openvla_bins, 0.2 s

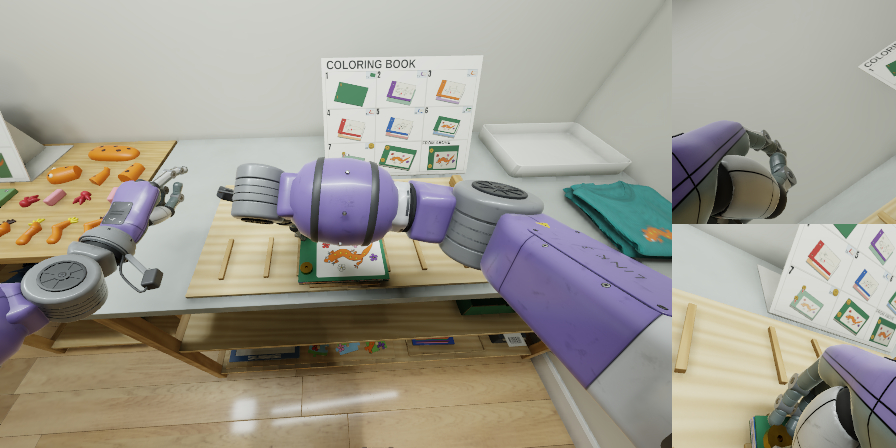R -63 14 536, 0 65 76, 49 -66 57, 16, tips 15 30 125, 24 62 125, 6 62 125, -10 43 56. L -320 -46 492, 3 -14 99, -3 99 14, 0, tips 33 -78 95, 29 -110 121, 5 -40 64, -10 -38 59. Base. Head -3 49. Camera 458, 0 -65 -76

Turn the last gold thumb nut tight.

128 128 128 128 125 125 5 127 123 130 129 131 129 128 130 129 128 128 128 128 128 128 128 128 128 0 128 128 128 128 128 128 128 128 128 128 128 128 128 128 128 128 128
